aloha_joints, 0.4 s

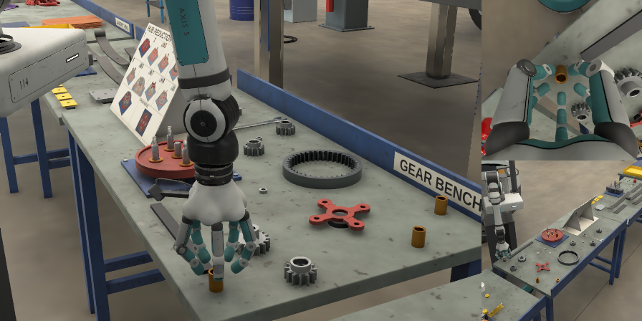R joints 7 49 121 0 10 -40, 460 -46 51, 0 0 -100, 84 54 0, 46, tips 0 -31 147, 29 -10 146, 18 25 146, -18 25 147, -30 -10 147. Torso joints 864. Base. Camera 652 -925 584, -16 92 -37, 99 16 -2
[0.117, 0.853, 2.112, 0.007, 0.174, -0.690, 0.29, 0.000, -0.031, 0.147, 0.029, -0.010, 0.146, 0.018, 0.025, 0.146, -0.018, 0.025, 0.147, -0.030, -0.010, 0.147, 0.864, 0.000, 0.000, 0.000]

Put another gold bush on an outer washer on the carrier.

[0.120, 0.909, 2.092, 0.009, 0.138, -0.694, 0.12, 0.000, -0.018, 0.147, 0.018, -0.006, 0.147, 0.012, 0.016, 0.147, -0.011, 0.014, 0.147, -0.018, -0.006, 0.147, 0.864, 0.000, 0.000, 0.000]
